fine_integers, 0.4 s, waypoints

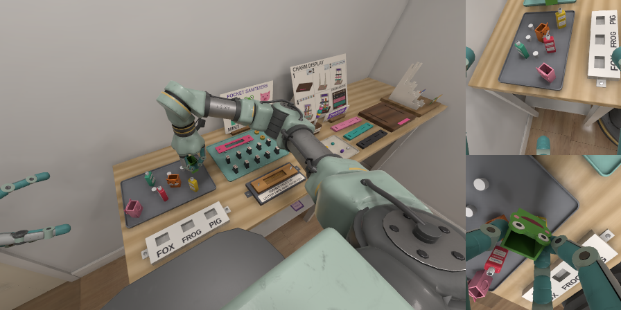R 492 -126 128, 0 -1 -100, -99 -16 0, 23, tips 0 -47 147, 5 1 148, -5 1 148. L 449 214 214, 28 -77 -57, -86 -47 21, 142, tips 0 82 147, 71 -41 147, -71 -41 147. Base. Camera 95 -40 577, 60 -36 -72, -51 -86 0
49235,-12573,12813,23914,-20326,131,2266,0,-4682,14656,541,140,14782,-540,142,14783,44864,21390,21437,20711,-10817,9014,14210,0,8201,14657,7108,-4102,14654,-7109,-4104,14653,0,0,0

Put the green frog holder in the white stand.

42210,-6226,14056,12195,-28886,120,2608,0,-3489,14457,-1227,-713,13664,1227,-712,13665,44951,21394,21353,20719,-10810,9004,14210,0,8202,14656,7111,-4104,14652,-7110,-4105,14652,-16,-2,-2
